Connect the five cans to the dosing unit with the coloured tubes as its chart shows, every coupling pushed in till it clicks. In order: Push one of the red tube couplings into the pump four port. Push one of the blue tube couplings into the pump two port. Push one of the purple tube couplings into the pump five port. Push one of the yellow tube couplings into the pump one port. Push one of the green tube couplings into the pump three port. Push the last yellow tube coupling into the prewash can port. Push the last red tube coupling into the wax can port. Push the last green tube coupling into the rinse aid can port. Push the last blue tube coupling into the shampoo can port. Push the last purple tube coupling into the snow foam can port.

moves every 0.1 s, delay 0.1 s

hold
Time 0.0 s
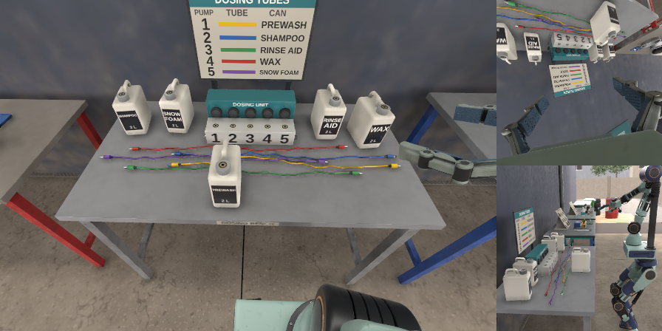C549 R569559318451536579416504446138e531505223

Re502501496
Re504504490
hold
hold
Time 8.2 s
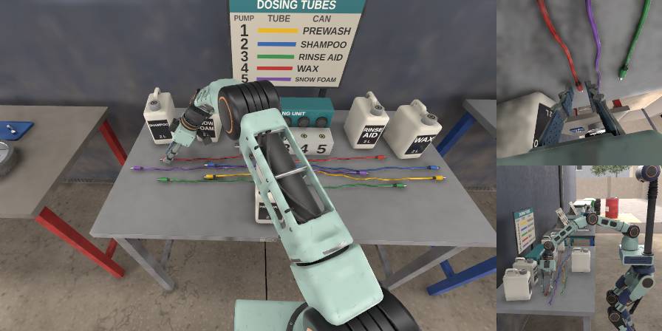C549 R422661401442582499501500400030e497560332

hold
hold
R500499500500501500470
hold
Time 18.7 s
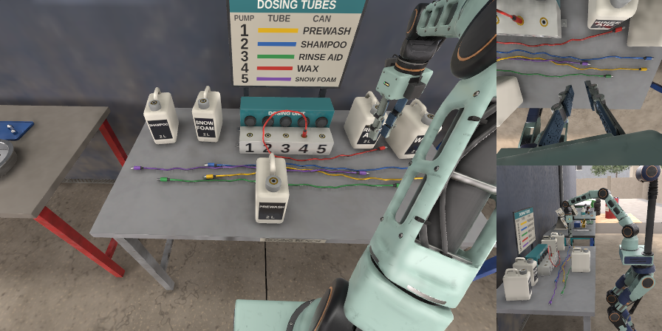C549 R596612379503599490595500530030e563522305

R523503500488486494500
R522504501489485493500
R522505501489486493500
R521506501489486492500
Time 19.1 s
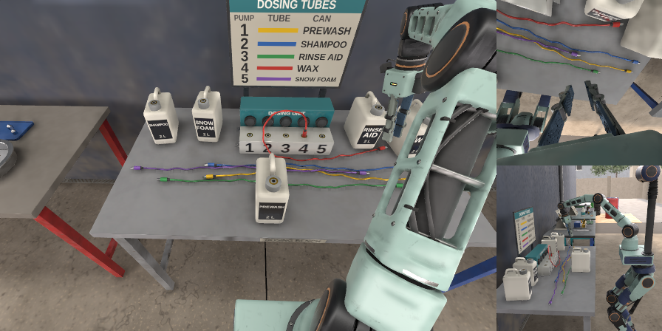C549 R605614379514596475587500550030e565531315

R521507502490486492500
R521507503491485491500
R522508502492485491500
R522510503493483492500
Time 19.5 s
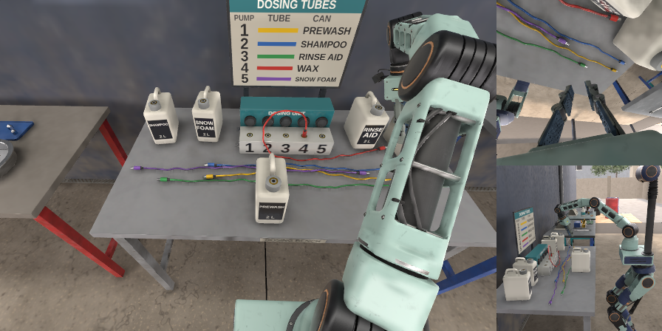C549 R615616379531588465574500567030e564539322

R523511502494483493500
R525512502497482494500
R526513503499481497500
R526514503500481499500
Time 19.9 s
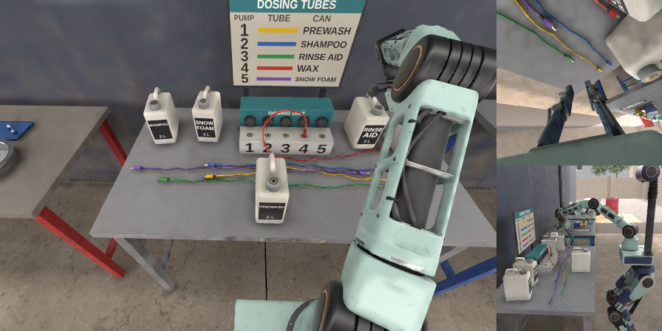C549 R625621380549581468555500584030e563539322

R526515504500481499500
R526515504500480499500
R526516504500480500500
R526516504501480500500
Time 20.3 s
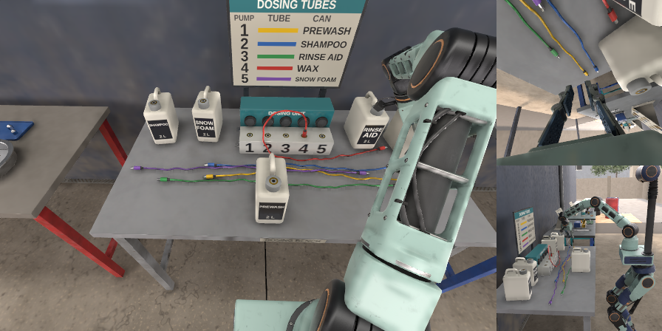C549 R637628382557580483529501596030e566536318

R526516504501481500500
R526517504500481500500
R525519504500481500500
R525525504501482500500
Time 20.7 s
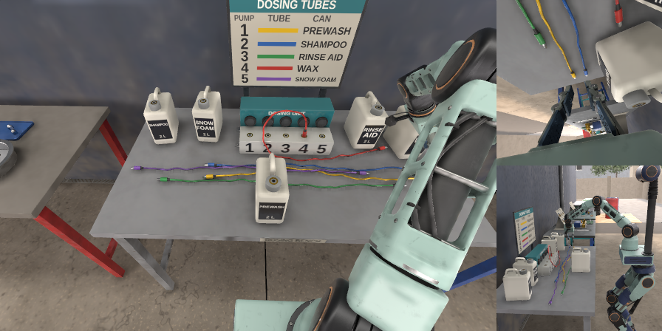C549 R648635383559581500500501600030e572536314

R526528504501484500500
R520529503500489500500
R513523503501495500500
R505513501
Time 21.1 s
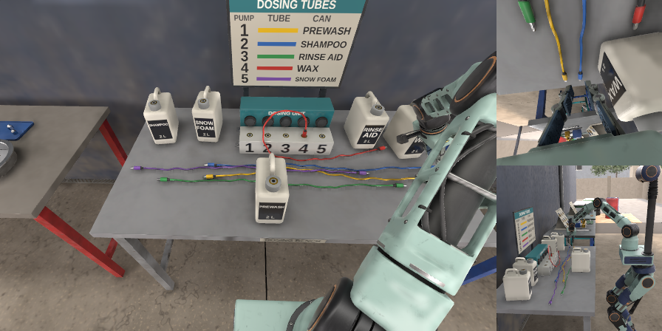C549 R659648385557581513477501597030e581542313

R502504500
hold
hold
R508506504500498500500
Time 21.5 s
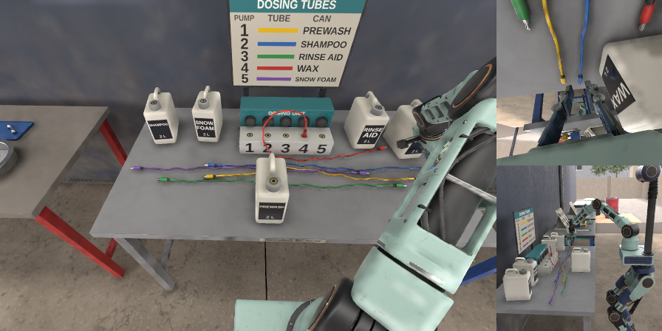C549 R660650385557581514476500597030e581543313

R516512507500495500500
R518517507499494501500
R515518506500495501500
R510518503500497500500
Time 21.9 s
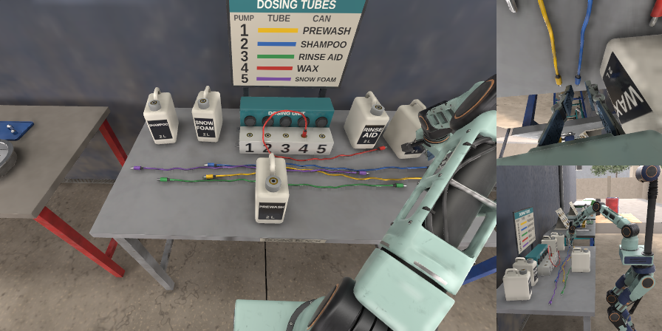C549 R666655388555582517470500595030e586548313

R506517501
R503512501e505509501
R502509500
hold
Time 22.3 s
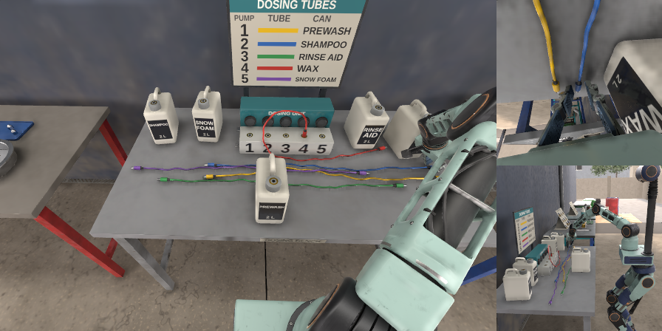C549 R668662388555581518468500595030e589555314

hold
hold
R501500500500500500470
hold
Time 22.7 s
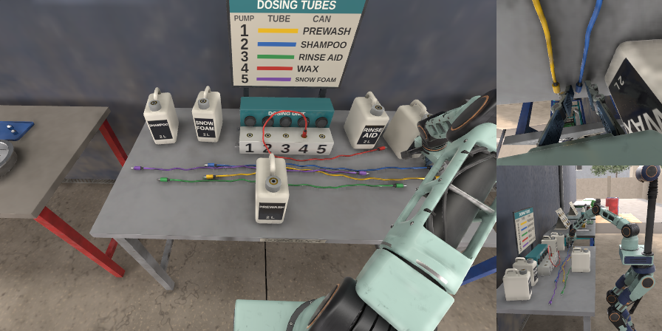C549 R668663388555581518468500595030e590556314

R500500500
hold
hold
hold
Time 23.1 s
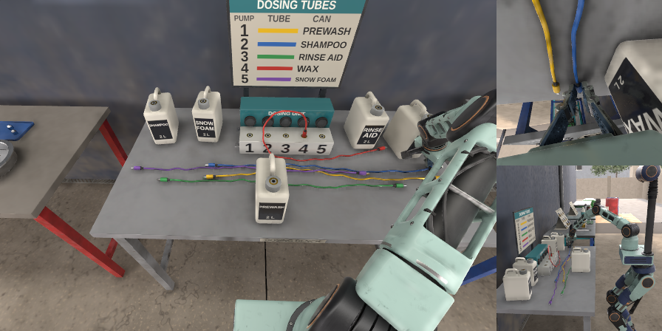C549 R668663388555581518468500595014e590556314

hold
hold
R500486495
R498470490
R492456489500501502500
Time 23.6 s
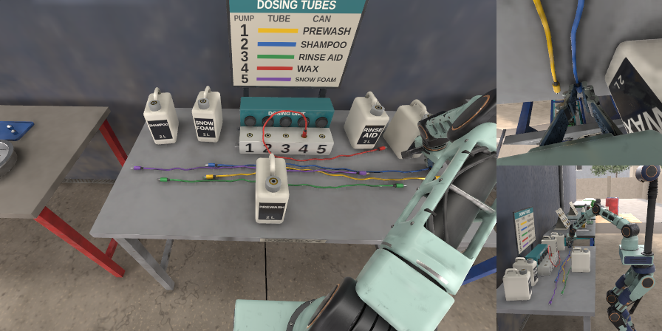C549 R668661387555581518468500595014e589554313

R486453491499503504500
R479453496498506506500
R473454501497508509500
R470455504496511512500
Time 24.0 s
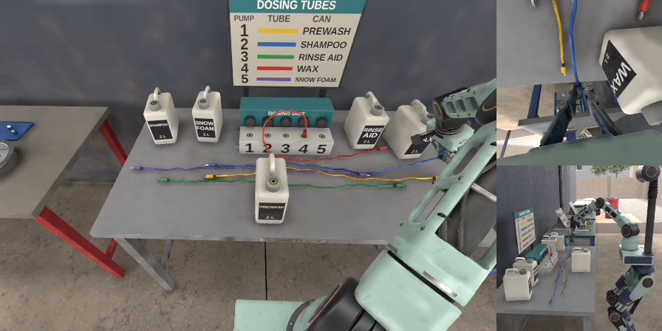C549 R663641384552584516472499596014e586540307

R469457505497512514500
R467459507498512514500
R466459507498513514500
R463461508498513515500
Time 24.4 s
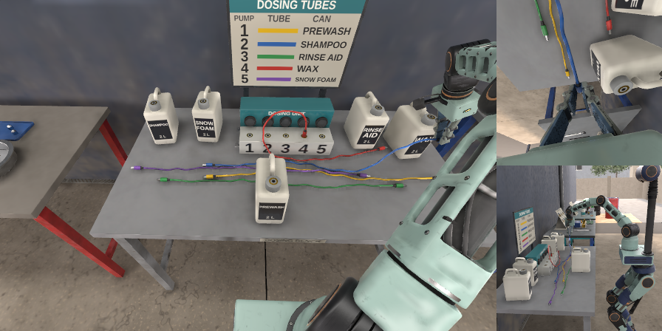C549 R648620387536593504491499600014e582537308

R462465508499513515500
R461467508500513515500
R458470508501513515500
R456475508502513515500
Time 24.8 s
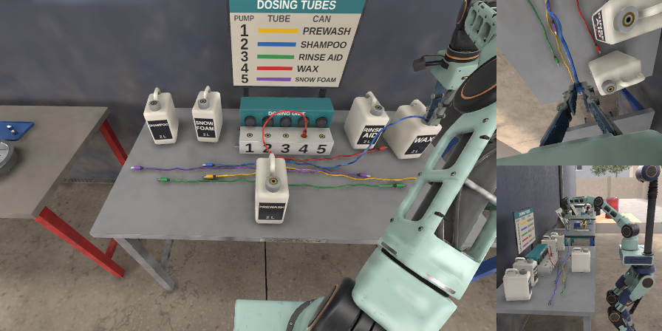C549 R634606390518598499508500600014e580540312

R454478507502513515500
R451483508503512515500
R450487508504512515500
R449492508505512515500
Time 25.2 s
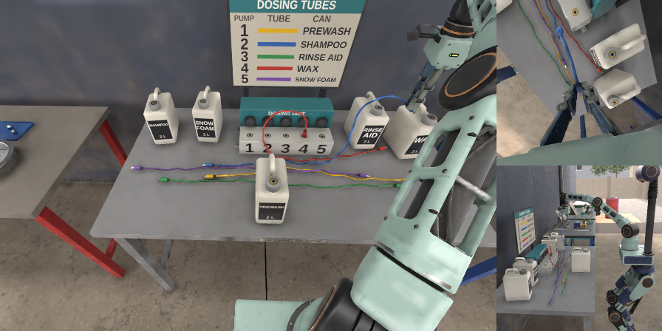C549 R614596393497600501526500596014e577540314

R449496508505513515500e501481480
R448500508506513514500e501479477
R449503508507512513500
R448507507507512513500
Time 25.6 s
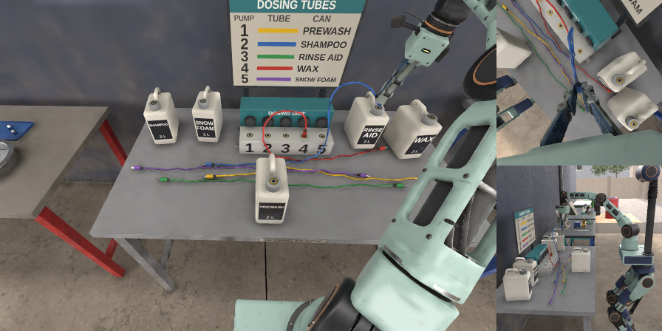C549 R593593397479597511544500590014e577531307

R448511507508512513500
R449515507509512513500
R450518507509513512500
R452521507510513512500
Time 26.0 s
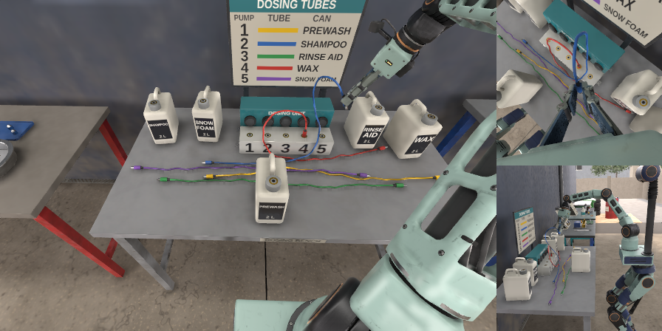C549 R570598400465590527560500580014e575522296

R452525507510512511500
R454529505511512510500
R456531505511512510500
R459532505511512509500
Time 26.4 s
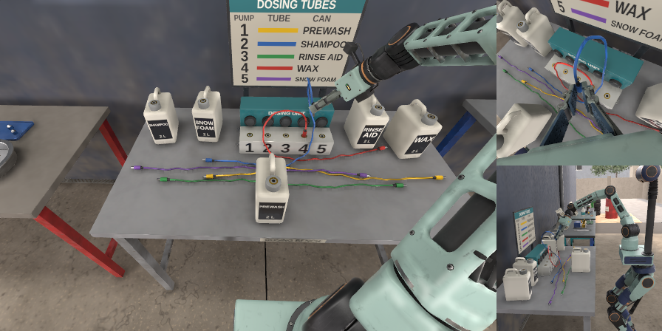C549 R550608403458578546574500567014e574518290

R459534506511512508500
R460534508510510507500
R460534510509508506500
R466533514507506504500
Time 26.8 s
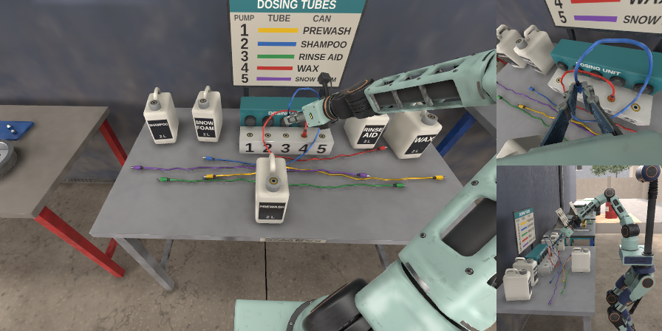C549 R530624406460564565585500552014e586531295

R471531516504504502500
R480526516502502501500
R489518514
R495510508
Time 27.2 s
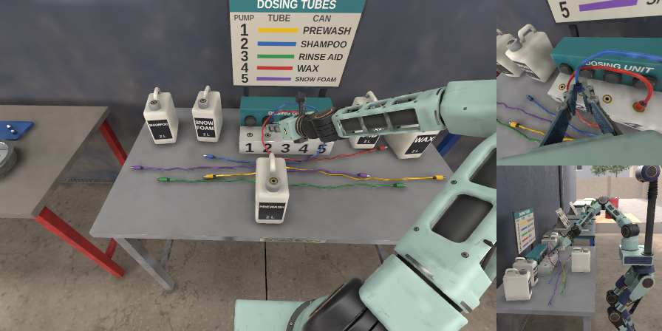C549 R520636412461560570588500548014e589542305

hold
hold
hold
hold
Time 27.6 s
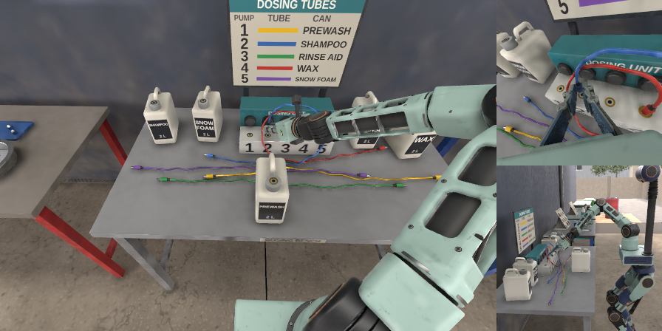C549 R518638414461559571588500548014e589545308

hold
hold
hold
R500504501502500498500
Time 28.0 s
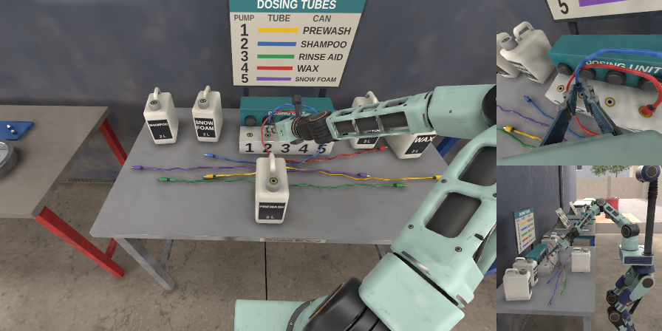C549 R518638414461559571588500548014e589545308

R500507501504500496500
R500508500503500496500
R500506500
R500507500
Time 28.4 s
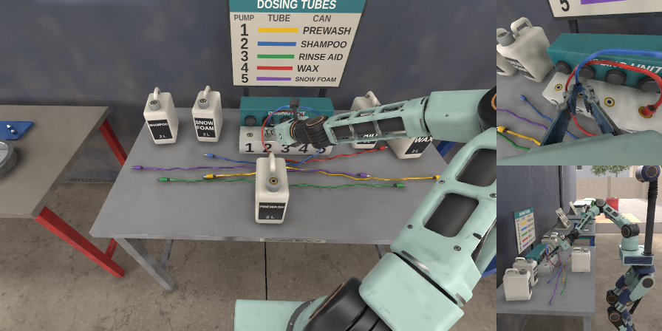C549 R518641414464558573588495548014e589547309

R501509500
R501511499
R501515499
R501516499
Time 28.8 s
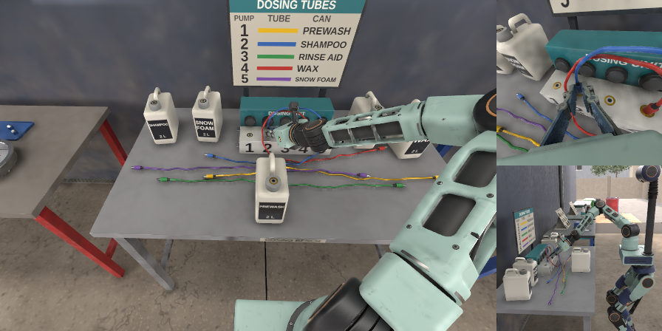C549 R518643414464558573588494548014e591550310

R501519499
R501518499
hold
R500509499
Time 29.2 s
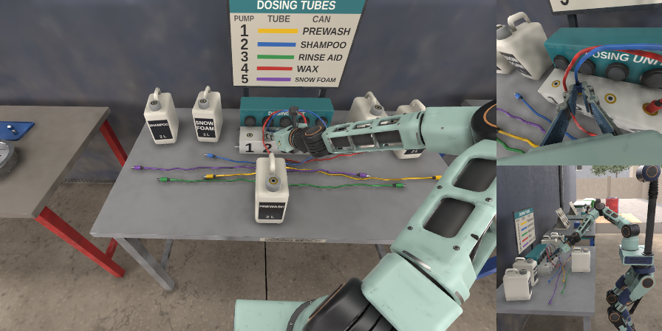C549 R518645414463556575588494548014e593555311

R500504500497500499500
R500500500
R500498501
hold
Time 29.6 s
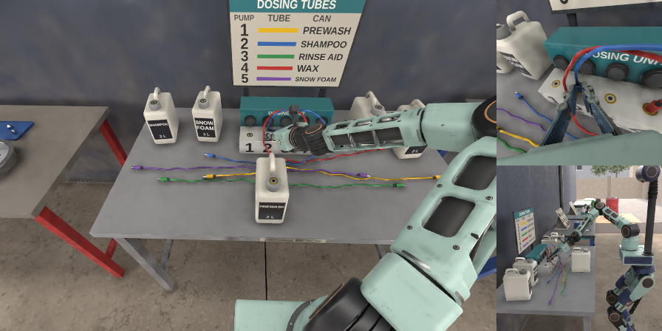C549 R518645414463557573588495548014e592552310

hold
R500498501500500500516
hold
hold
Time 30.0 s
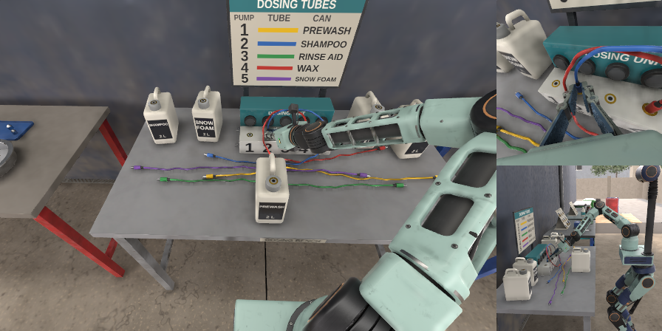C549 R518645414464558573588495548015e590551310

hold
hold
hold
R503495493
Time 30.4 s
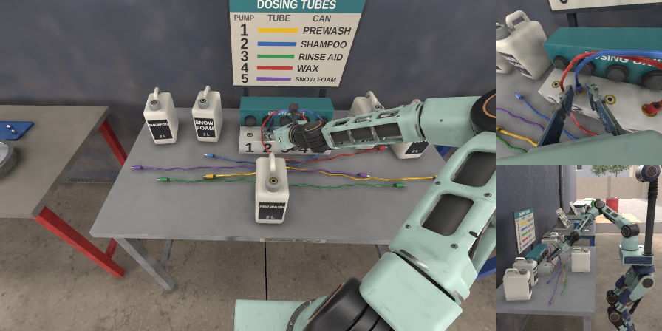C549 R518644414464558573588495548030e590550310

R509487483
R517478474497500498500
R524473471492499496500
R526474474488498493500
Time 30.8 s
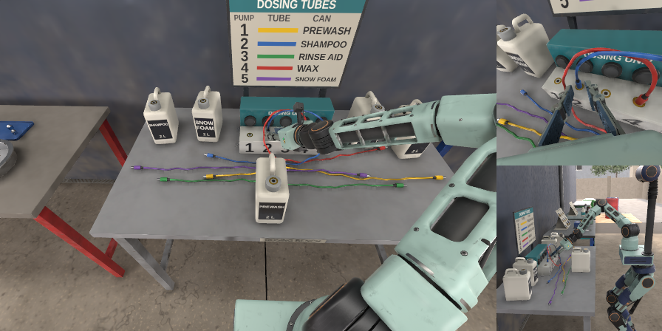C549 R522639408464560572588495548030e591543304

R527478481484498492500
R526479488483496491500
R526477492484494491500
R526480493486492491500
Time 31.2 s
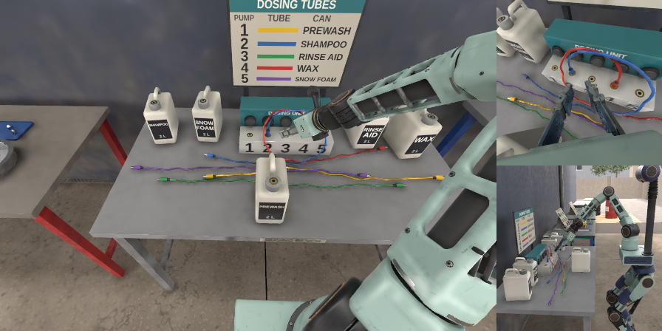C549 R535628398469578554584496554030e564515294

R525483494487489491500
R522487495488487491500
R523489495489486490500
R523493494490487490500
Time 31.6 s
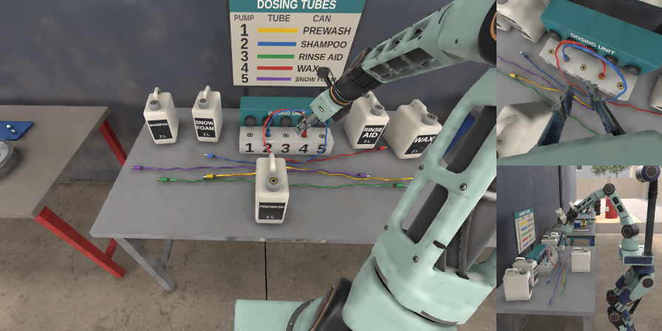C549 R544621396472589536575497566030e558513295

R524494494490487490500
R524497494490487489500
R524499494491487488500
R524502493491488488500
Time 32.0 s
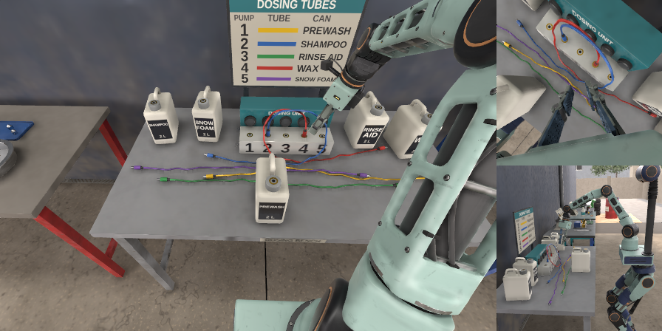C549 R554618393480596518560498580030e557516300

R524505493491489487500
R524509493492490486500
R523512492493490486500
R523515492493490485500
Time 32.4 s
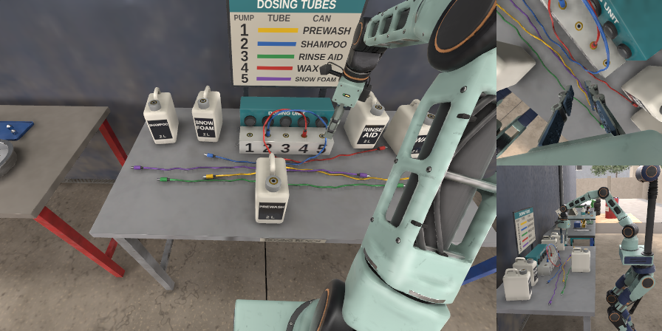C549 R565621390497600503545499590030e556519306

R523517493493491484500
R522520493494492483500
R522521492495492483500
R522522491495493483500
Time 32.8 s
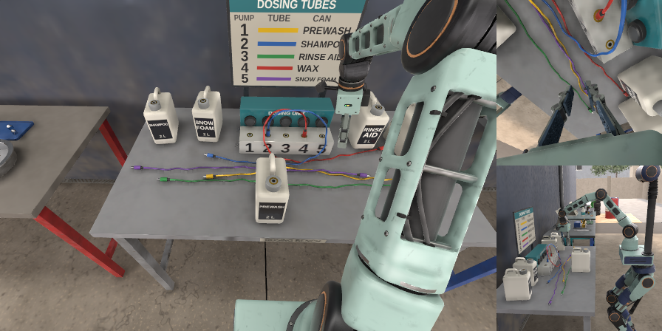C549 R575628386520598494531500595030e552522311

R521523492495494482500
R520527493496494483500
R520531494497493485500
R517531494498494489500
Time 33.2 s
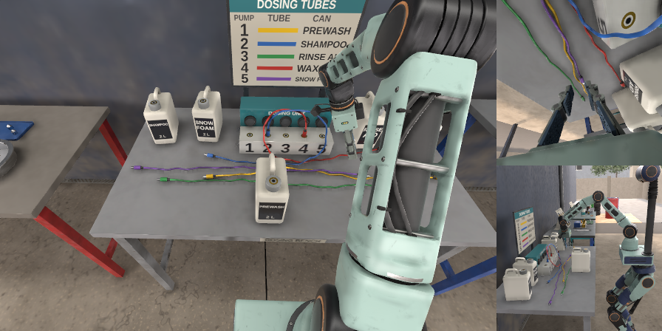C549 R584638383544589490522500598030e546526317

R512527496499496493500
R507519498
hold
hold
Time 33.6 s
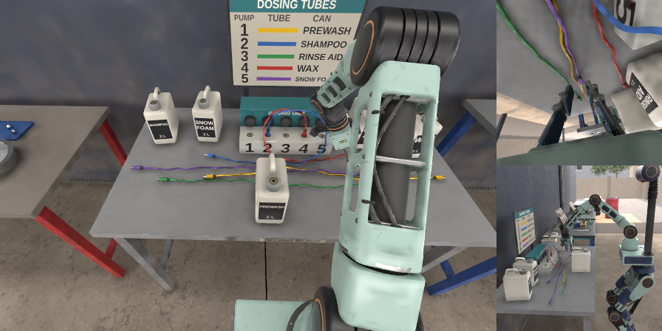C549 R590650381555583491515500599030e544531322

hold
R500500500
R502501500
R510505500497500501500
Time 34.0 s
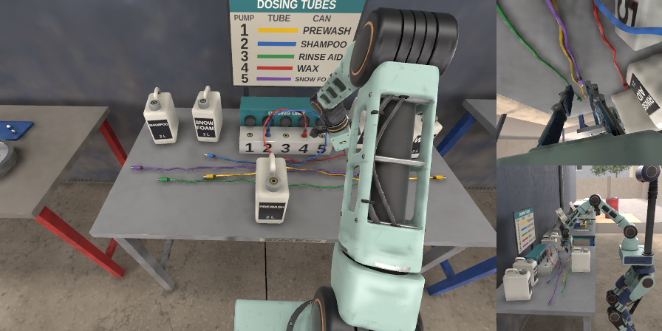C549 R590650381555583491515500599030e544531322

R518509500494500502500
R520514501493501502500
R517516500493501502500
R511517500
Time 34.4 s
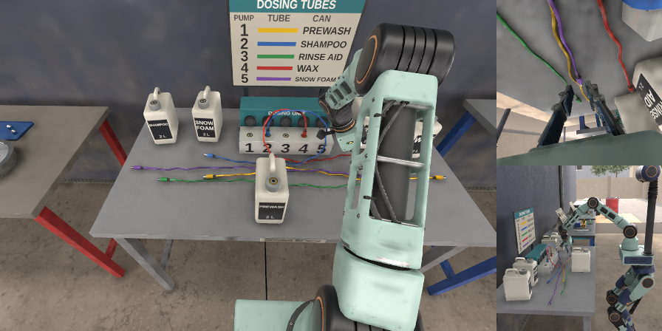C549 R597654381553584484516509598030e548537326

R507516500
R504512500
R502509500
R501505500
